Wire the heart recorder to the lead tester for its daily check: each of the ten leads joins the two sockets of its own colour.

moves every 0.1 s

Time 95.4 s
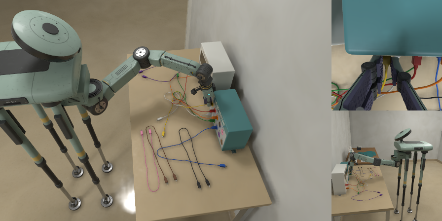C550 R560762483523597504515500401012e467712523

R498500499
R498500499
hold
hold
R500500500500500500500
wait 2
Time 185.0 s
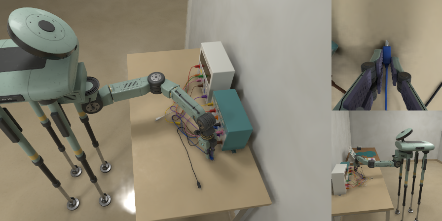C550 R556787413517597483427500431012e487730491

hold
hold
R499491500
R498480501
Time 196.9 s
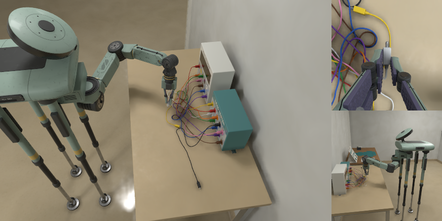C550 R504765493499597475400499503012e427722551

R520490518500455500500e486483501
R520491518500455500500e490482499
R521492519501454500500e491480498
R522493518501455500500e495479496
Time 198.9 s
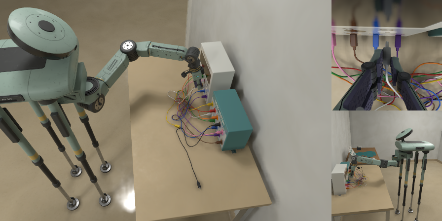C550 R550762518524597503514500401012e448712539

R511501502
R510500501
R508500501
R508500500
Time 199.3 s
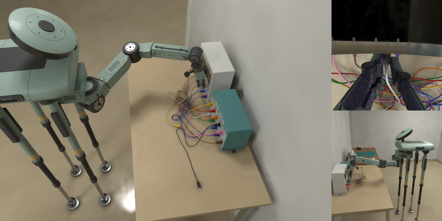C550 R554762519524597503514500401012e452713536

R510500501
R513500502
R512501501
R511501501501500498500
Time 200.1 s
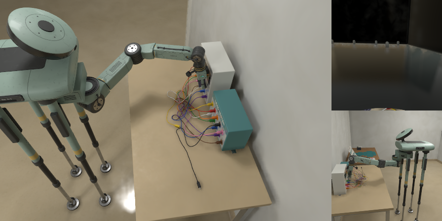C550 R556762519522597504514500401012e455713534

R498501500e492496505
hold
hold
hold
R499500500500500500510
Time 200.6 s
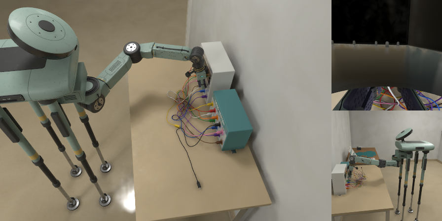C550 R556762519524597504514500401012e453712535

R499500500500500500509
hold
hold
R499496499500500500513
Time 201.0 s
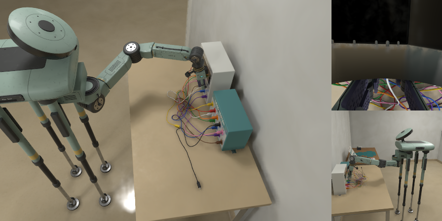C550 R555762519524597504515500401021e452712536

R496490498
R486486493500501500500
R472488484500503501500
R463494473500506500500e474490513
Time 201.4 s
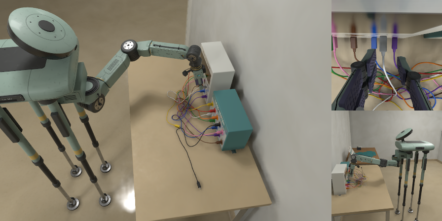C550 R549758516524597504513500401034e448710538

R460501463499509500500e475492512
R460507455499512501500e479498511
R463511452500514501500e486501508
R467515451500515501500e493503505
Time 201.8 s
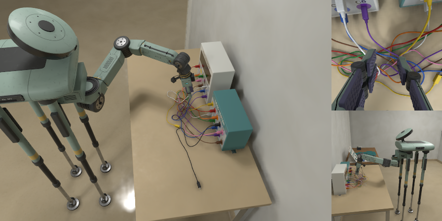C550 R533760498525597500497501400034e439708542

R468518450499516501500e497505503
R469520450499517501500e501507502
R472521451499516501500e507507499
R475522454499515501500
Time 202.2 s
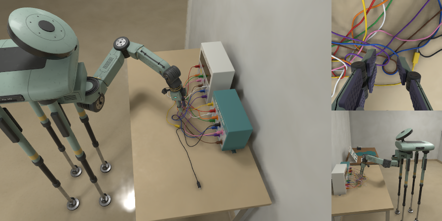C550 R520768478524597494474501404034e439710543

R479522461499513500500
R484520472500509500500
R490516482500505500500
R495510491
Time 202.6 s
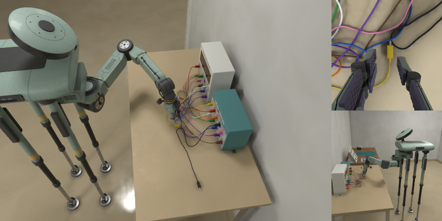C550 R513776465523597491461501408034e443713542

R498505497499501501500
hold
R500500500500500500500
hold
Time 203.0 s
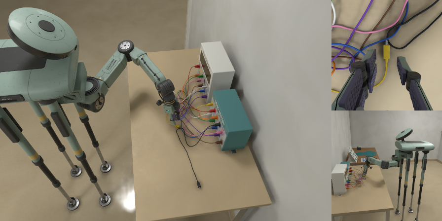C550 R512777464522597490460500408034e444714542

hold
R501510501500501500495
R501519502e501507501
R501520501
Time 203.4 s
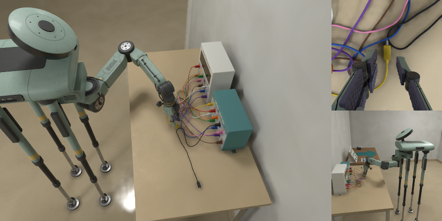C550 R512781464522597490459500409029e444716542

R500516501
R500511500
R500508500
hold
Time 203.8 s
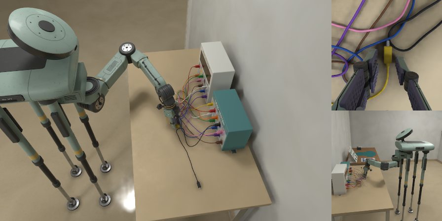C550 R512787465522597490459500409029e445718543

hold
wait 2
R499501499500500500491
R499501498500500500471
hold
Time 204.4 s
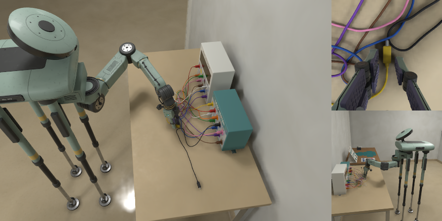C550 R512787464522597491459501409023e445718542

hold
hold
hold
hold
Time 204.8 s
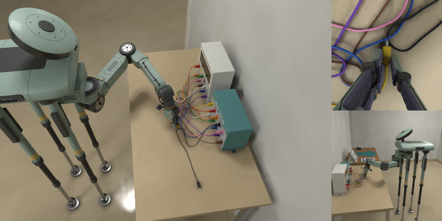C550 R512787464522597490459500409012e445718542

hold
hold
hold
hold
R500491502
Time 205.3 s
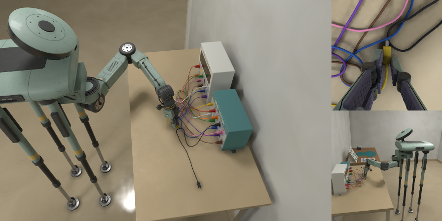C550 R512787464522597490459500409012e445718542

R500481506
R501472518500498500500e485487505
R503469532500494500500e477485508
R505469545500491500500e470488511
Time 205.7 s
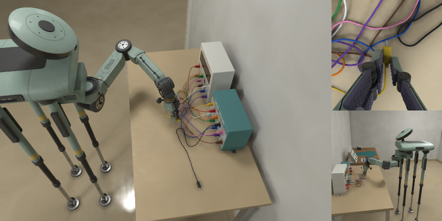C550 R513776472523597491463500407012e439714545

R506471554500489501500e469491511
R507474559500487501500e470493510
R508477561500487500500e472494508
R510482562501487500500e477496506
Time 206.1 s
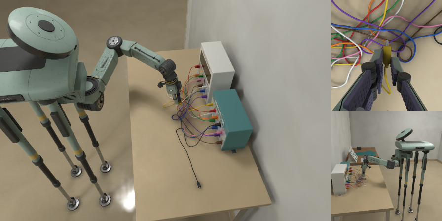C550 R516765495523597494479499402012e426711549

R511484562501487500500e483497504
R513486561501487500500e489497502
R515488562501488500500e494498501
R517492561501488500500e501501500
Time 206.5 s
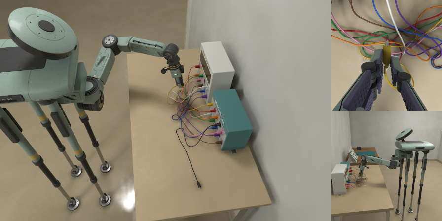C550 R521759522524597499498499400012e421710550

R521495561501488499500e509501498
R526499557501490499500e516502496
R530503554501492500500
R533508543501495500500
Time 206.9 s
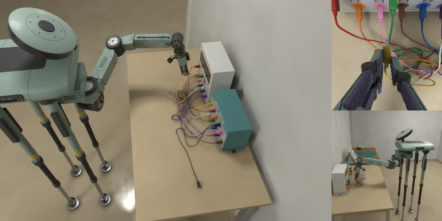C550 R531758547523597502513499401012e428712548

R533513529
R528512516
R521508506
R511504501
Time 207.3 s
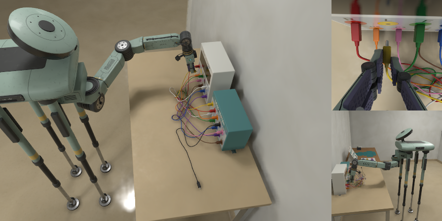C550 R543762556523597503514500401012e439716545

hold
hold
hold
hold
R501500499
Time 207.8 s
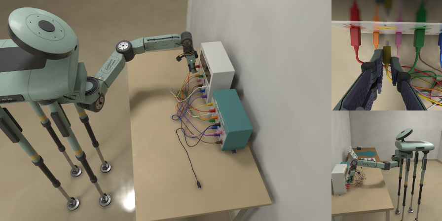C550 R544762555524597504514500401012e440717545

hold
hold
hold
R506500500
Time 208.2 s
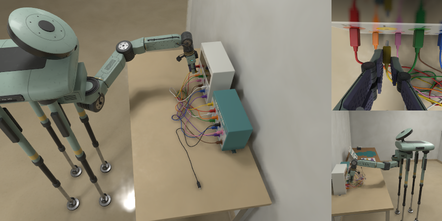C550 R544762555524597504514500401012e440717544

R511500501e510497493
R512500501
R509499501
R508500501
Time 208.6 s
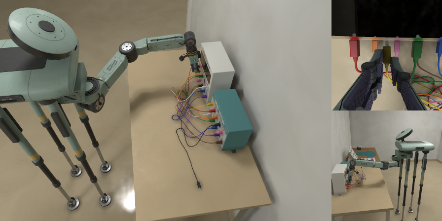C550 R548762556523597504514500401012e445716542

R508500502
R511500501
R514501501
R513501501
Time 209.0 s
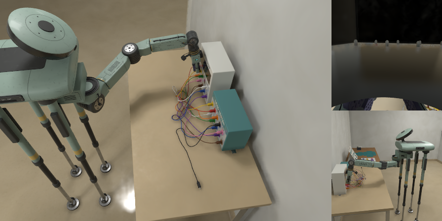C550 R551762556521598503515500401012e450717539

R511501501
hold
hold
R504501500
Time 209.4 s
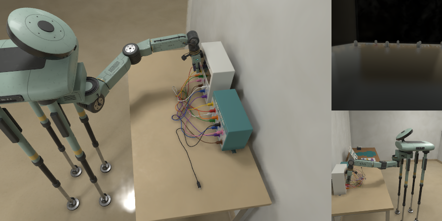C550 R551762556521598503514500401012e451717538

R499501499
R498501499
R498500499
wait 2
R500500500500500500500
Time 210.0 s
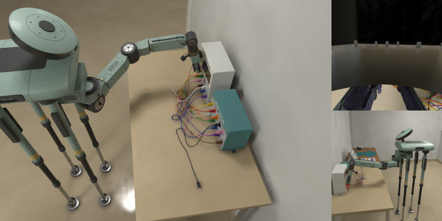C550 R551762556524597504515500401012e448717540

hold
hold
hold
R499500500500500500510
R499500500500500500509
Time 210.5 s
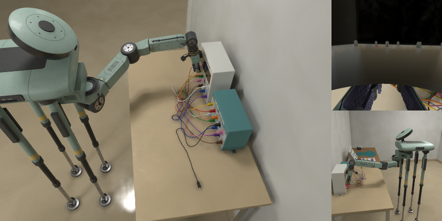C550 R551762556524597504515501401013e448717540

hold
hold
R499497499500500500513
R496490498
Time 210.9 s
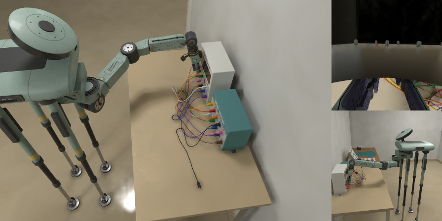C550 R550762556524597504515500401021e447717541

R491485491499502500500
R485486476499504500500
R481489460500506500500e479489509
R483493448500510500500e482491507
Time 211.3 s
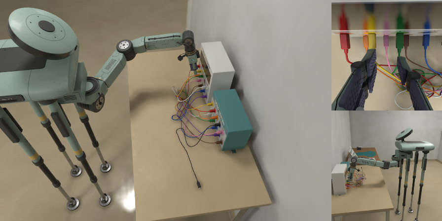C550 R545756547524597503510500400034e441713543

R487496441500513501500e490494503
R491500437499514501500e498497500
R493501436499514501500e503497497
R494502435500515500500e509498495
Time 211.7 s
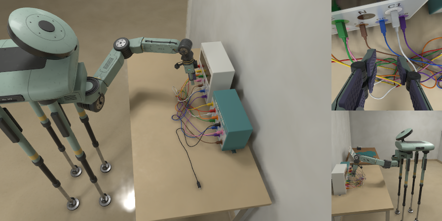C550 R540756521524597498491500400034e438711544

R495502435500515500500e511499494
R497504438499515500500e516501492
R497505437499515501500e520501489
R498505438499514501500e522501487
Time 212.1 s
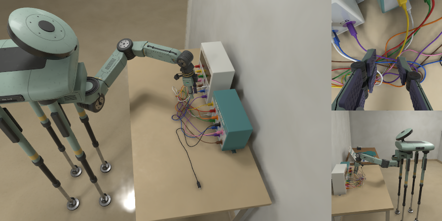C550 R538757494523597493469501405034e445711540

R498505437499514500500e525501484
R499506436499515500500e527503482
R499506437500515500500e528502479
R500506437500515500500e529502476
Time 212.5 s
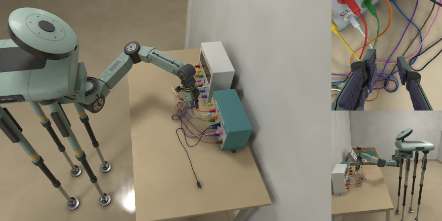C550 R537759467521597488450500414034e456711532

R500507437500515500500e530503473
R500508437499515500500e531504470
R501508438499515500500e530506468
R501508437499515500500e530506464
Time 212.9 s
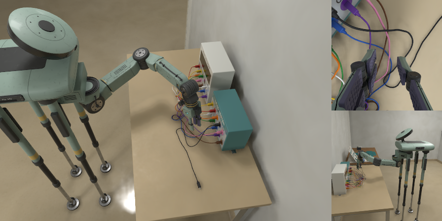C550 R537763440517597484432500427034e469713519

R501509438500515500500e528506461
R501509438500515499500e526506459
R501509439499515499500e524509458
R501510438499515500500e522509455
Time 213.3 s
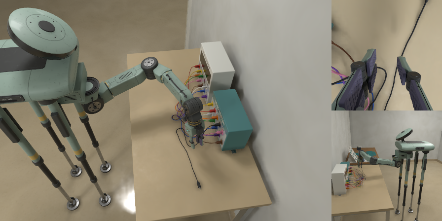C550 R537766414513597480417500444034e480715502

R502512438500516500500e520510451
R502513438500516499500e517511449
R501514442500515499500e513512451
R501514451499513500500e509512457
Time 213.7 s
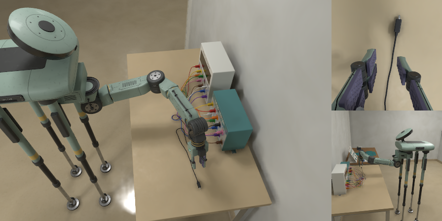C550 R538772388508597478407500464034e488720480

R502514462499511500500
R501513476500508499500
R500510487500504499500
hold
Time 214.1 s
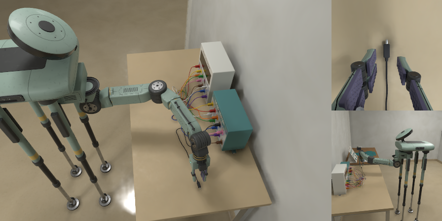C550 R538777376505597477403500476034e490724468

R501501500
hold
hold
R500510500
